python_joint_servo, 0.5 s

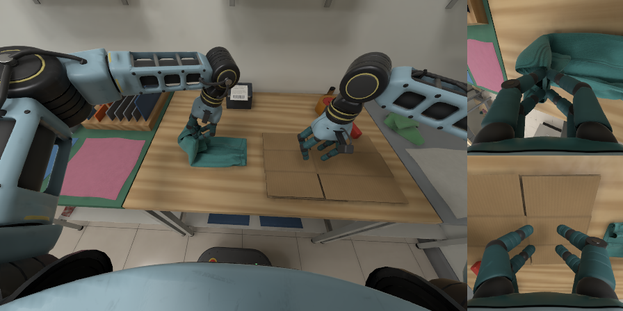R joints 102 60 -94 118 98 -93 -32, 414 -220 121, 0 0 -100, 0 100 0, 34, tips 19 -25 131, 19 25 131, -19 25 131, -19 -25 131. L joints 105 21 -104 88 -85 103 -26, 486 134 113, 0 40 -92, 0 -92 -40, 0, tips 18 9 131, 19 -6 132, -19 -7 132, -19 9 131. Torso joints 622. Base. Head 3 54. Camera 126 2 492, 58 3 -82, 5 -100 0
right.servo_j([1.779, 1.056, -1.632, 2.065, 1.715, -1.630, -0.562])
right.gripper.move(0.034)
right.move_thumb(0.019, -0.025, 0.131)
right.move_index(0.019, 0.025, 0.131)
right.move_middle(-0.019, 0.025, 0.131)
right.move_ring(-0.019, -0.025, 0.131)
left.servo_j([1.836, 0.365, -1.821, 1.539, -1.491, 1.797, -0.452])
left.gripper.move(0.000)
left.move_thumb(0.018, 0.009, 0.131)
left.move_index(0.019, -0.006, 0.132)
left.move_middle(-0.019, -0.007, 0.132)
left.move_ring(-0.019, 0.009, 0.131)
torso.move(0.622)
base.move(0.000, 0.000, 0.000)
head.move(0.049, 0.951)

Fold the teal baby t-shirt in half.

right.move_index(0.019, 0.026, 0.131)
left.servo_j([1.834, 0.368, -1.820, 1.538, -1.495, 1.796, -0.456])
left.move_thumb(0.018, -0.018, 0.114)
left.move_index(0.019, 0.034, 0.100)
left.move_middle(-0.019, 0.032, 0.101)
left.move_ring(-0.019, -0.028, 0.103)
